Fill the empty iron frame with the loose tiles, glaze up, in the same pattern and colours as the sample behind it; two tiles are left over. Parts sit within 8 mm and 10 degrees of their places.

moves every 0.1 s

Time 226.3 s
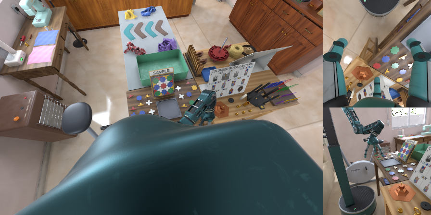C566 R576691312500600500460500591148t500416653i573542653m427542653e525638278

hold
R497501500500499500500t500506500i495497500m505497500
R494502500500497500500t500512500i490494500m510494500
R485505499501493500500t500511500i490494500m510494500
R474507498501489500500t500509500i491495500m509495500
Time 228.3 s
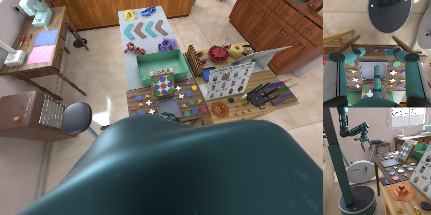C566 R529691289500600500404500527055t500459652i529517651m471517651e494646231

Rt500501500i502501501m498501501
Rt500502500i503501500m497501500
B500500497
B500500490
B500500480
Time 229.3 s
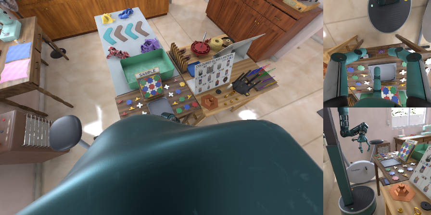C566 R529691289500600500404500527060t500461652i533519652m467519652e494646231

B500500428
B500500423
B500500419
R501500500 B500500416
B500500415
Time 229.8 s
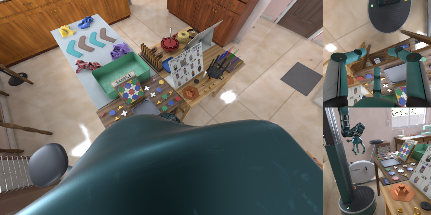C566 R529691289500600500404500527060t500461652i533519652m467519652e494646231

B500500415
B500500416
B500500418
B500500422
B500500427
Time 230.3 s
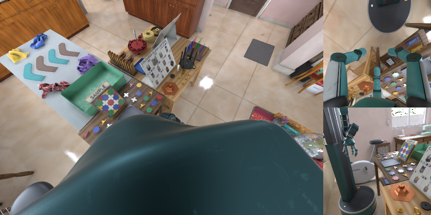C566 R529691289500600500404500527060t500461652i533519652m467519652e494646231

B500500435
B500500442
B500500450
B500500459
R499500500 B500500469
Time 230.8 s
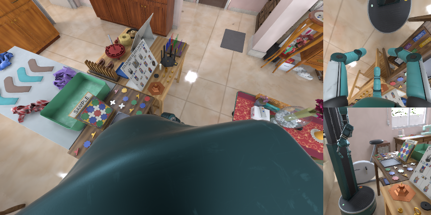C566 R529691289500600500404500527060t500461652i533519652m467519652e494646231

B500500479
B500500489
B505500497
B515500501
R499500501 B529500501
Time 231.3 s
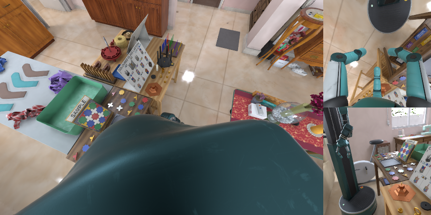C566 R528691290500600500404500527060t500461652i533519652m467519652e494646232

B542500500
B553500500
B561500500
B565500500
B565500499
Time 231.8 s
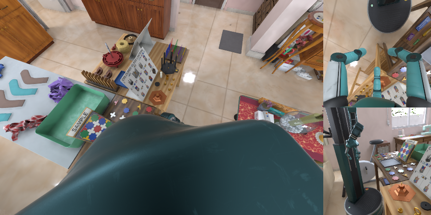C567 R529691289500600500404500527060t500461652i533519652m467519652e496646228

B561500499
B555500499
B545500500
B533500500
B519500500
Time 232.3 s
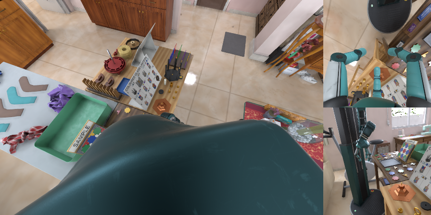C567 R529691288501600499404501527060t500461652i533519652m467519652e495646229

B507500504
B500500516
B499500534
B500500551
R498500502 B500500563
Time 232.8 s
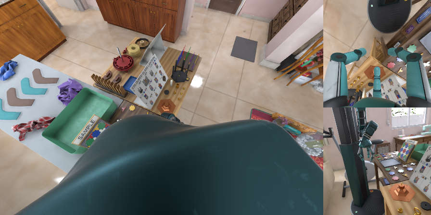C566 R528691289500600500404500527060t500461652i533519652m467519652e494646232

B500500565
B500500560
B500500549
B500500531
R501500499
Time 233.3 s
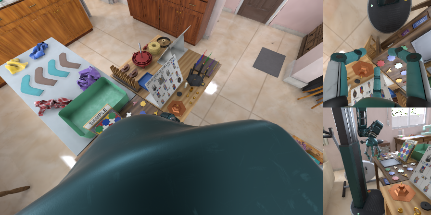C566 R528691289500600500404500527060t500461652i533519652m467519652e494646232

hold
R501500501
hold
hold
hold
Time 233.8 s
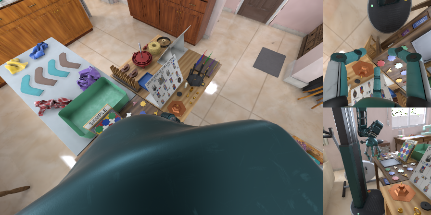C566 R529691289500600500404500527060t500461652i533519652m467519652e494646231

R500501500
R500505500e500505500
R500513500e500513500
R500520500e500520500
R500526500e500522499
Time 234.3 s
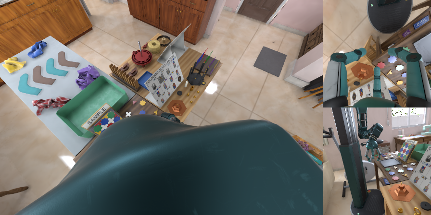C566 R529692289500600500404500527060t500461652i533519652m467519652e494646231

R500527500e500522499
R500524500e500522499
R500522500e500522500
R500522500e500522500
R500522500e500522500
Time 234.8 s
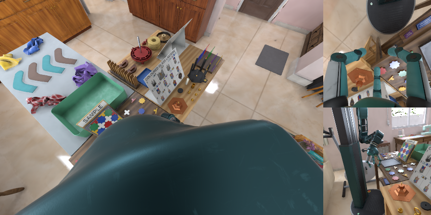C566 R529693289500600500404500527060t500461652i533519652m467519652e494645231

R500521500e500522500
R500520500e500522500
R500516500e500522501
R500509500e500516501
hold
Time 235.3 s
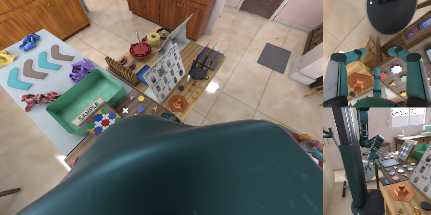C566 R529691289500600500404500527060t500461652i533519652m467519652e494646231

hold
hold
hold
R499501500
R497501502500498500500
R494501503500495500500
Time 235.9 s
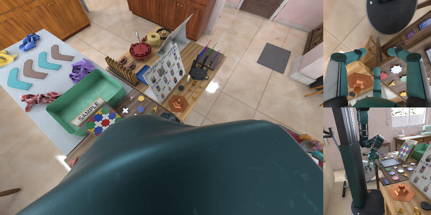C566 R528691289500600500403500525060t500461652i533519652m467519652e495646231

R487502507500489500500
R479503511500484501500
R471504516500477501500
R465505520500472500500
R460506523500468500500
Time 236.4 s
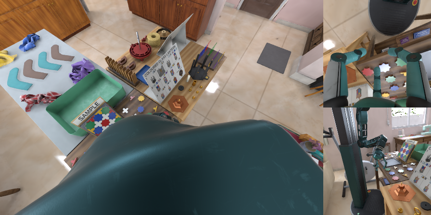C566 R517693295501600499400500494060t500461652i533519652m467519652e499646230

R456506525500465501500
R454506526500463501500
R454507526501463501500
R454507525501463501500
R454506524500464501500
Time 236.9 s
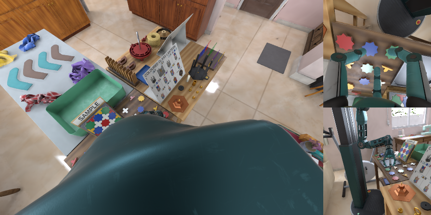C566 R494696308501600500424501435060t500461652i533519652m467519652e504647236

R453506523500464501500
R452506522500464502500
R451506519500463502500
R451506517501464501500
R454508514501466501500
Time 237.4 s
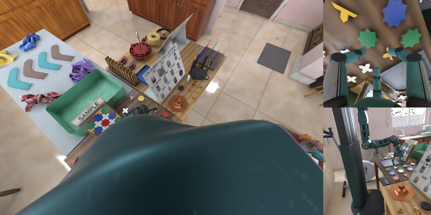C566 R469699318501600499478500402060t500461652i533519652m467519652e500648246

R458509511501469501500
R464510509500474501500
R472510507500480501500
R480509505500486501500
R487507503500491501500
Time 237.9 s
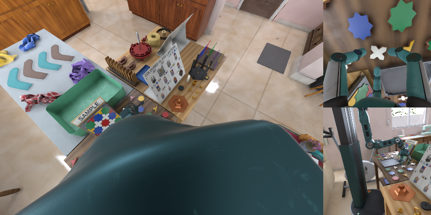C566 R451705322501600499522499402060t500461652i533519652m467519652e495648254

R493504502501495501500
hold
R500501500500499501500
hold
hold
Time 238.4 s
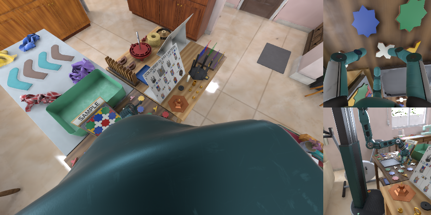C566 R450706323500600500525500403060t500461652i533519652m467519652e495648254

hold
R501500500
R503500499500499500500
R507500497500497500500
R510500496500496500500
R512500496500495500500
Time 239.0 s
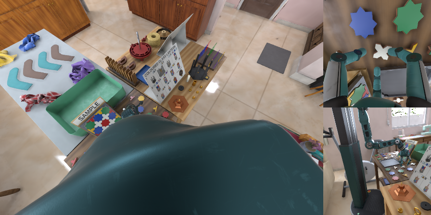C566 R452706322500600500528500404060t500461652i533519652m467519652e497648252

R512500496500495500500
R510500497500496500500
R506500498
R503500499500499500500
hold
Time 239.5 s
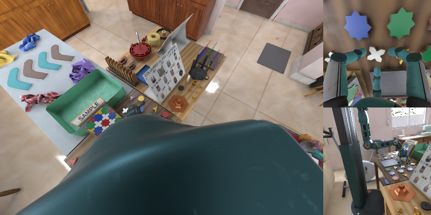C566 R457706320500600500534500406060t500461652i533519652m467519652e499648249

hold
hold
R500506499
R501512499t500502500i498499500m502499500
R501514499t500503499i496498499m504498499
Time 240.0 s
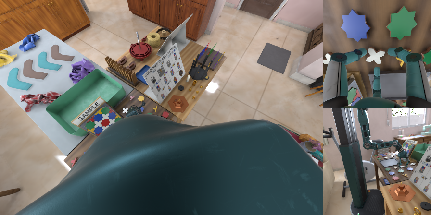C566 R457709320500600500534500406058t500462652i533519652m467519652e499648248

R501512500t500502500i499499500m501499500
R500508500t500501500i499499500m501499500
R500504500t500505499i494497499m506497499
Rt500510498i489493497m511493497
Rt500512497i486492496m514492496
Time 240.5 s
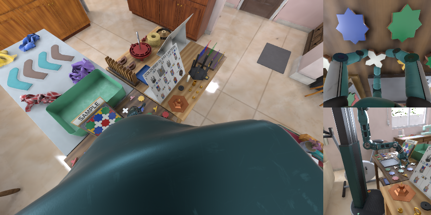C566 R457712320500600500534500406048t500467652i528516651m472516651e499648248

hold
Rt500510497i488493496m512493496
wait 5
R500497500
R500493499
R500487497500501500500
R500483493500502500500
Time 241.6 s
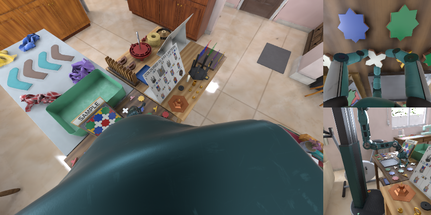C566 R457709319500600500534500406048t500467652i528516652m472516651e499648248

R500483485500504500500
R500485477500507500500
R500489467500510499500
R501493459499512499500
R501496452499514500500
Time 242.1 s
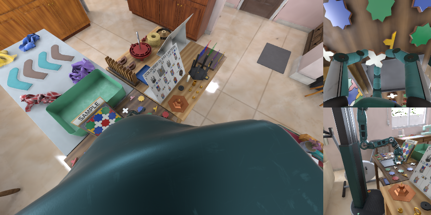C566 R457702306500600500520500402048t500468652i528516652m472516651e506647241

R501498450500515500500
R501500452500514500500
R501502456499513500500
R501503463499511500500
R500504471499509500500
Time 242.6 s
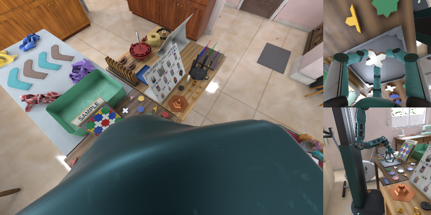C566 R458702283500600501497501400047t500468652i528516652m472516651e519645241

R500504480499506500500
R500503487499504500500
R500502492499502500500
R500501496499501500500
hold
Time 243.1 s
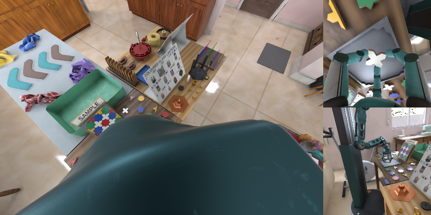C566 R458703276500600500490500401047t500467652i528516652m472516651e521645243

hold
hold
R499505500
R499510500
R500512500
R500511500
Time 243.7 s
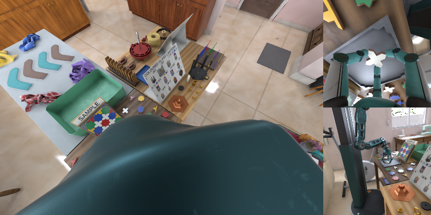C566 R458707276500600500490500401047t500467652i528516652m472516651e520645244

R500509500
R500506500
R500503500
R500502500t500507498i491494497m509496497
Rt500502499i497498499m503498499
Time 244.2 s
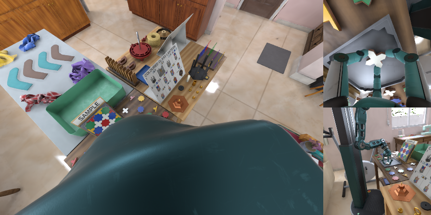C566 R458710276500600500490500401048t500467652i528516652m472516651e520645244

Rt500499500i501500500m499500500
Rt500499500i501501500m499501500
Rt500498500i502501500m498501500
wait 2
Rt500499500m499501500
Ri501501500
Rt500499501m498501501
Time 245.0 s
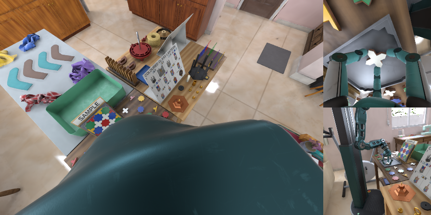C566 R458710276500600500490500401055t500464652i531518652m469518652e520645244

Ri502501501
R499499500
R497493498t500499500
R494487495
R488484489500499500500
R481485483500498500500t500499500i501500500m499501500
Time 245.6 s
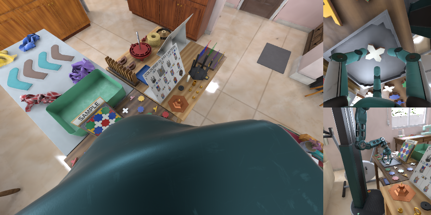C566 R455705274500600500490500400058t500462653i533519653m468519653e519646245

R472489476500498500500
R465493470500497500500
R460496465499497499500
R458498463499497499500
R459501464499497500500
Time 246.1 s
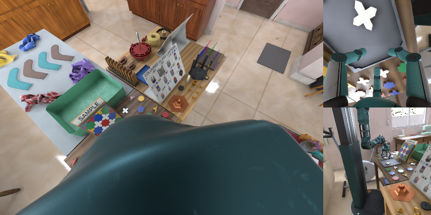C566 R438702259500600501495501400060t500462653i533519653m467519653e502648249

R463503467499497500500
R470505473499497500500
R477507480
R484507486
R489506491499499501500
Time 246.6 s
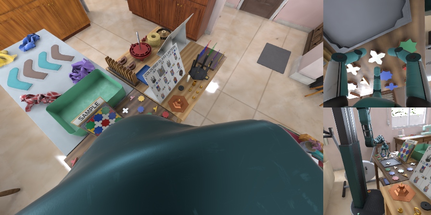C566 R423705246501600500499500400060t500462653i533519653m467519653e487647245

R494503495
R497502498
R499501499500500500500
hold
hold
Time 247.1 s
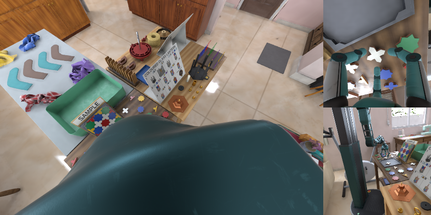C566 R421706244500600500500500400060t500462653i533519653m467519653e485647245

R501506500
R501512500t500501500i499499500m501500500
R500514500t500504499i495497499m505497499
R500511500t500502500i498499500m502499500
R500507500t500503499i497498499m503498499
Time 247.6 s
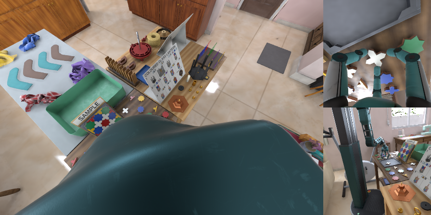C566 R422711244500600500499500400054t500464652i530518652m470518652e485647245

R500504500t500506499i493496498m507496498
Rt500510497i488493496m512493496
Rt500506499i492496498m508496498
Rt500506499i492496498m508496498
Rt500508497i489494496m511494496
Rt500509497i488493496
Rm511493496
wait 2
R500499500
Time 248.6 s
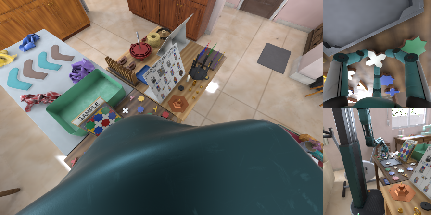C566 R422712244500600500499500400048t500468651i528516652m472516651e485647244

R500496500
R501493501
R503488502
R506484504
R512483509500501500500
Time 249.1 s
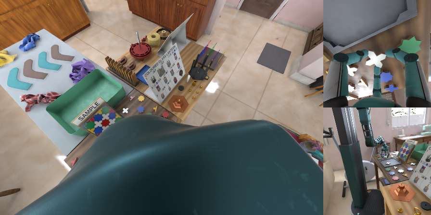C566 R423707245500600500500500400048t500468651i528516652m472516651e486647245

R519485514500503500500
R528489520500503499500
R533493524500504500500
R536497526500504500500
R535499525501504500500
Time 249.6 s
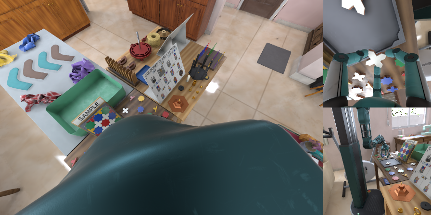C566 R437702255500600499494499400048t500468651i528516652m472516651e501648249

R530501521501503499500
R523503517500502500500
R516504512500502500500
R511503508
R505501504
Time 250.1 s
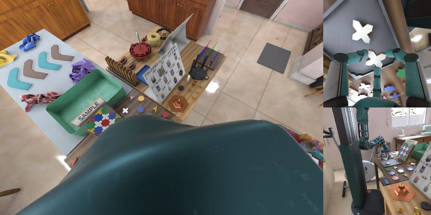C566 R448703263500600499490499401048t500468651i528516652m472516651e512647249

R503501502
hold
R500500500
hold
hold
R500505500
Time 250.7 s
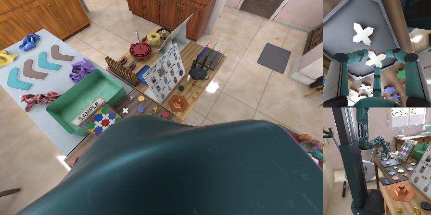C566 R448703264500600500490500401048t500468651i528516652m472516651e513647249

R500510500500501500500
R500512500
R500511500
R500509500
R500507500
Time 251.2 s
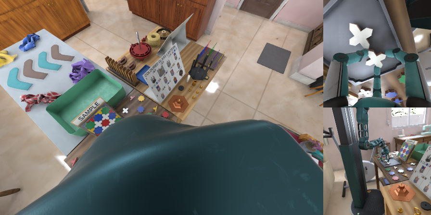C566 R448709264500600500489500401048t500468651i528516652m472516651e512647249

hold
R500502500t500506498i491495497m509495497
Rt500502499i497498499m503498499
Rt500499500i501500500m499500500
Rt500499500i501501500m499501500
Rt500498500i501501500m498501500
hold
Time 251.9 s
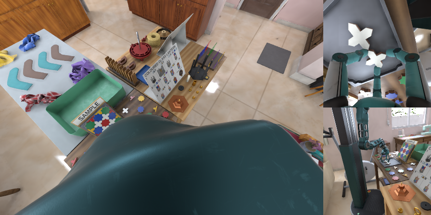C566 R448710264500600500489500401053t500465652i530517652m470517652e512647249

hold
hold
R497493500
R492486499500498500500
R482483498500496500500i501501500
R473485496500495500500t500498500i503502500m498501500
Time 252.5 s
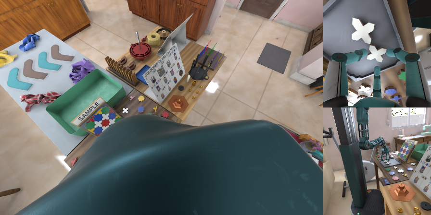C566 R445705263500600500491500400053t500465652i530517652m470518652e509647249

R461488495500493500500t500498501m498501501
R452492494500491500500t500498501i502501501m498501501
R445496493500489500500
R442498492500488500500
R445501493500489500500m499500500
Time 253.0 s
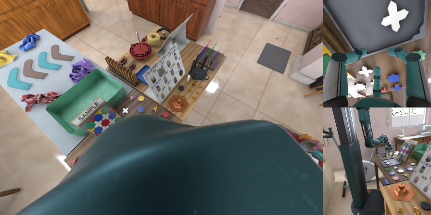C566 R421702260500600500508500400059t500462652i533519653m467519652e487647248

R450503493500490500500
R459506494500492501500
R467506496500493501500
R477506497500495501500
R485505498500497501500
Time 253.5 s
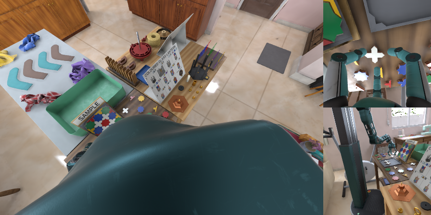C566 R401704257501600500522500402059t500462652i533519653m467519652e470643246

R493504499
R497502500500499500500
hold
hold
hold
